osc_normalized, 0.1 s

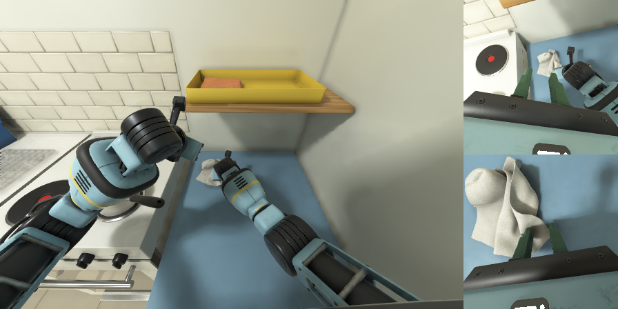R 668 5 817, 53 2 -85, 5 -100 1, 31. L 533 107 1123, 76 -4 -65, -32 -89 -32, 33. Base. Head -3 40. Camera 154 -4 1400, 76 -4 -64, -5 -100 0

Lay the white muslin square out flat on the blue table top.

[0.000, 0.002, -0.004, 0.001, -0.005, 0.000, 0.55, 0.000, 0.000, 0.000, 0.000, 0.000, 0.000, 0.40, 0.000, 0.000, 0.000, 0.000, 0.000]
